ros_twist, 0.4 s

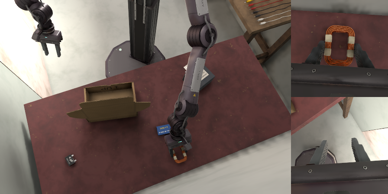R 459 -222 979, 36 11 -93, 31 -95 0, 50. L 608 525 871, 37 34 -87, 69 -72 1, 61. Base. Camera 812 407 1975, -33 -12 -94, -43 90 3

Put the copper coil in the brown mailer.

right_twist: {linear: {x: 0.000, y: 0.000, z: 0.000}, angular: {x: 0.00, y: 0.00, z: 0.00}}
right_gripper: {position: 0.050}
left_twist: {linear: {x: -0.146, y: -0.099, z: 0.078}, angular: {x: 0.00, y: 0.01, z: -0.06}}
left_gripper: {position: 0.055}
cmd_vel: {linear: {x: 0.000, y: 0.000}, angular: {z: 0.000}}
